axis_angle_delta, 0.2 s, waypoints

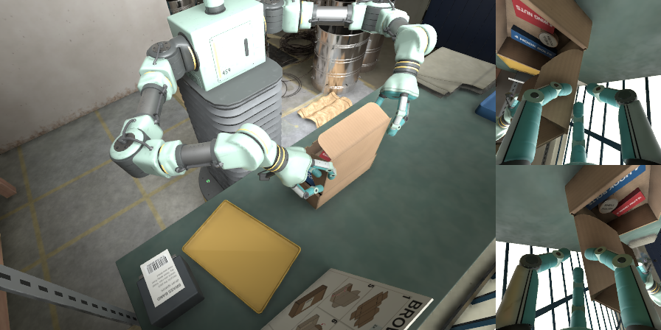R 617 -102 952, 34 64 -69, -39 77 51, 29, tips 0 -23 147, 19 9 146, -20 12 147. L 617 157 954, 35 -64 -69, 39 77 -51, 29, tips 0 23 147, 19 -10 146, -20 -11 147. Base. Camera 838 -431 1503, -54 31 -78, 59 80 -10

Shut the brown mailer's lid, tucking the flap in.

right position: -2.1 1.6 -0.8; rotation: 0.67 0.40 0.63 0.1; gripper: 3.0; thumb: 0.0 0.0 0.0; index: 0.1 0.3 0.1; middle: 0.0 -0.1 0.0
left position: -2.0 -1.6 -0.7; rotation: -0.64 0.56 0.52 0.1; gripper: 3.0; index: 0.1 -0.2 0.1; middle: 0.0 0.0 0.0
base: 0.0 0.0 0.0
